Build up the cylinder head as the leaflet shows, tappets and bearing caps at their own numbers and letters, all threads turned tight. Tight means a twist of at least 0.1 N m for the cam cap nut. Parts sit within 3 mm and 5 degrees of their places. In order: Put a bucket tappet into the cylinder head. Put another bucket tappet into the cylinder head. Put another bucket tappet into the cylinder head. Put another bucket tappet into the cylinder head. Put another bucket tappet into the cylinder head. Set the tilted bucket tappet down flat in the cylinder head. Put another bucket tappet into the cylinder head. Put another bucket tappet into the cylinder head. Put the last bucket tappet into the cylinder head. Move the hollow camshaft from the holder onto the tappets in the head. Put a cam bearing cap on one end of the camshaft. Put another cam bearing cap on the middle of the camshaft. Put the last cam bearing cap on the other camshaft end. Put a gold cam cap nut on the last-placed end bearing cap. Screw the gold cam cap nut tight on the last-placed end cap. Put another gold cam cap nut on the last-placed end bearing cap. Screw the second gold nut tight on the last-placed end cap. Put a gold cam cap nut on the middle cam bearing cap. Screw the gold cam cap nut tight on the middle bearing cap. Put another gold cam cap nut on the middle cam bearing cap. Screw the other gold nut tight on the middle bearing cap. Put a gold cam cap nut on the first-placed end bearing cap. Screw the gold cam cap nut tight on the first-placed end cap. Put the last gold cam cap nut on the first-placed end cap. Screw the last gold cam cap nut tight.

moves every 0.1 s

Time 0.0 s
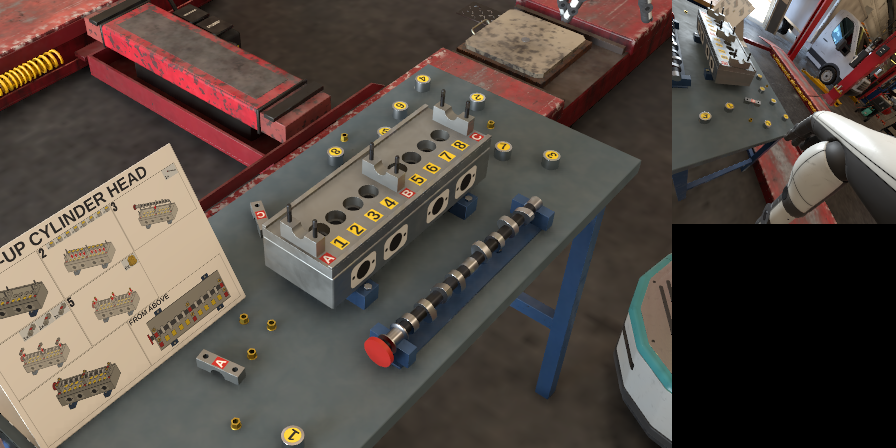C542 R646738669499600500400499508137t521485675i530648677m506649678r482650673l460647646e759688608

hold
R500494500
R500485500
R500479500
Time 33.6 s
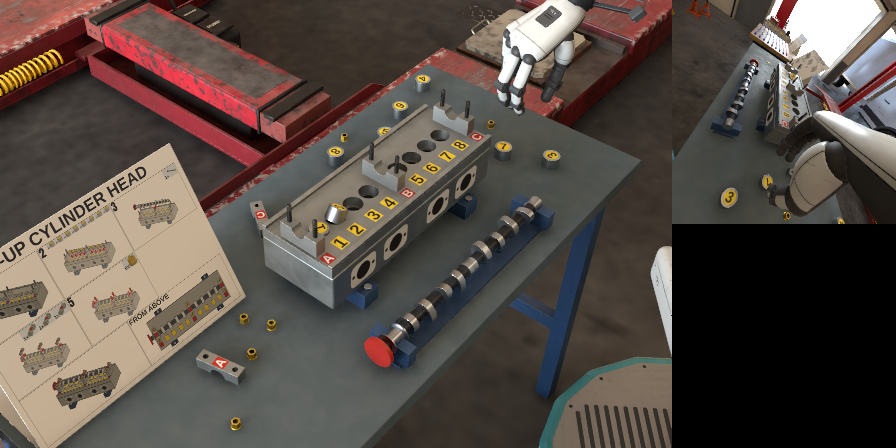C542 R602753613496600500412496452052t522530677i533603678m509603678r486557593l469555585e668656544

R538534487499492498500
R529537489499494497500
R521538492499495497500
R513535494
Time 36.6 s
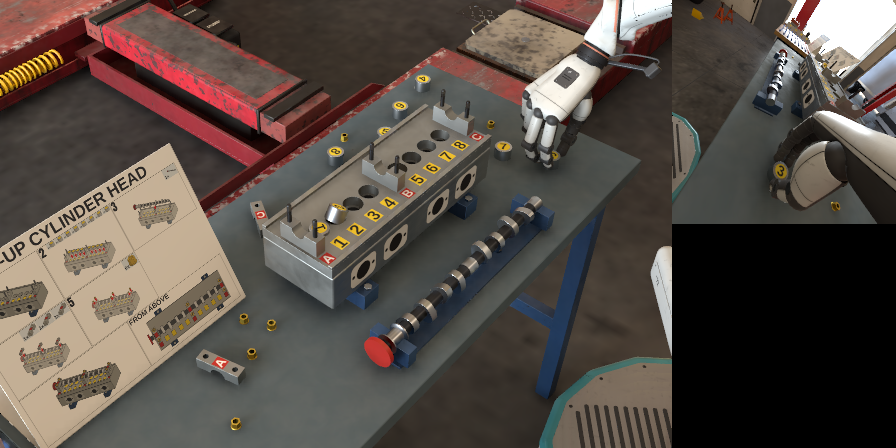C542 R614782610498600499417498445029t521539677i534588678m509590678r486557593l470555585e667660553

Rt502518496i499495498m499493497r500500496
Rt502516496i499494498r500500496l501501496
R500497500t501516496i499492497m500492497r500500496l501501497
R497487501r500501496l501501497
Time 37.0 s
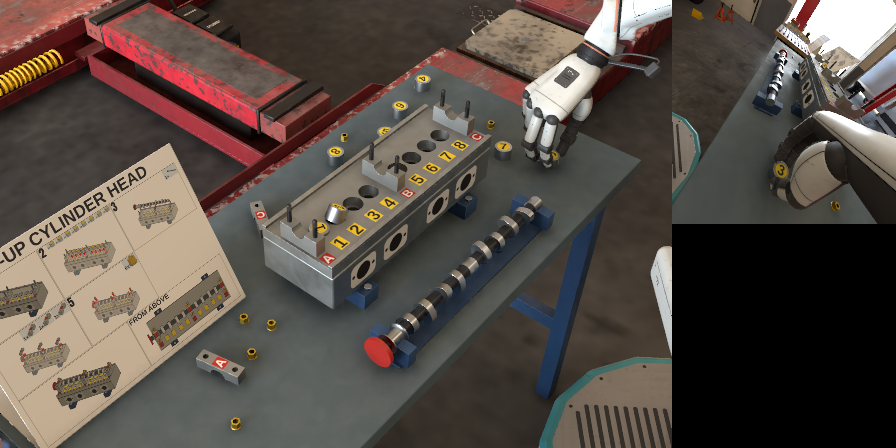C542 R614782610498600499417498445026t521541677i534588678m509590678r486557588l470557579e667660552

R492476503500501500500i499493498r500501496l500501497
R483469507501503500500
R474467511500505499500r500501496l500501497
R465468514500506499500
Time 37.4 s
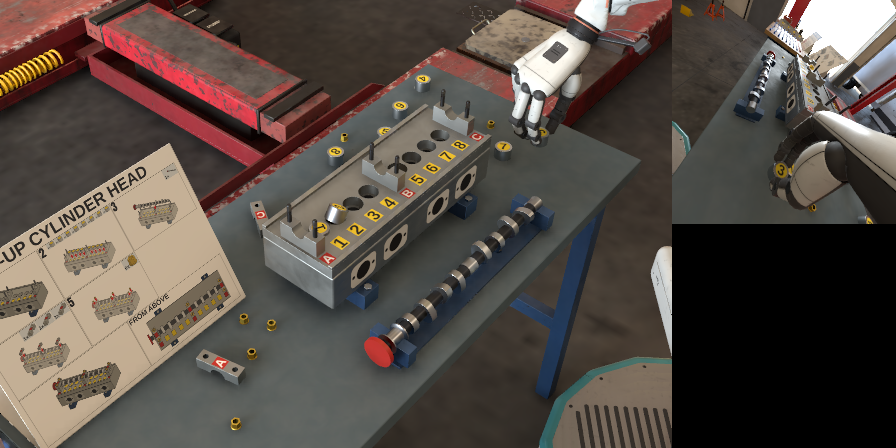C542 R605768614499600500414499449026t521541677i534588678m509590678r486558583l469559575e667659550

R458470516500507500500r500501497l500501497
R454472515501508500500r500502498
R452474515501509500500
R452476513502510500500r499502499l500500499
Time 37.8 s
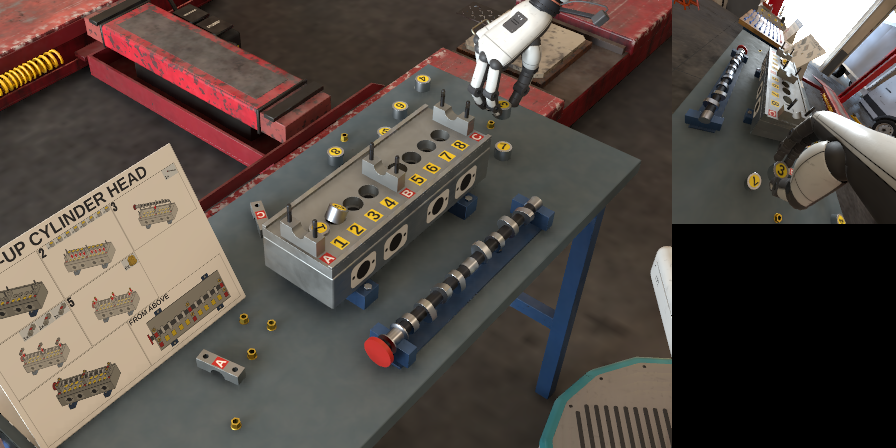C542 R585757621501600500408500460026t521541677i534588678m509590678r486560580l469559573e661661552

R451477511502510500500
R449477508502511500500
R449479505501512500500
R448478501502512500500
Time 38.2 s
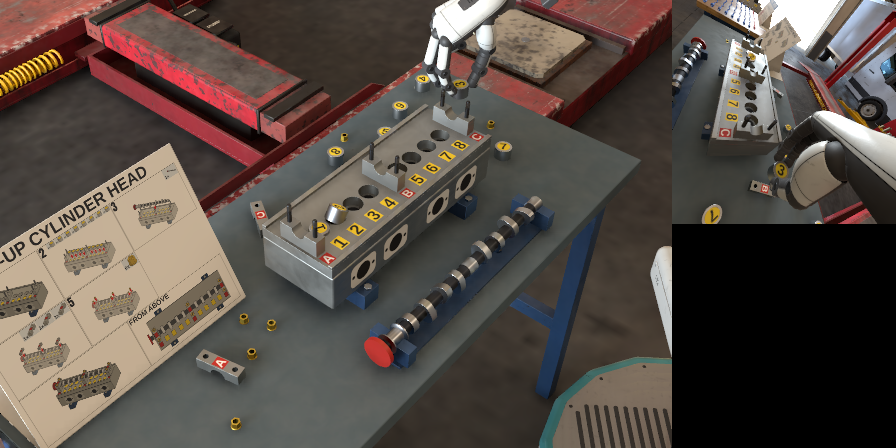C542 R566748624503600500404503474026t521541677i534588678m509590678r485561580l468559572e653665555

R448479497502512500500
R448478491502513500500
R450479485502514500500
R452479478502515500500
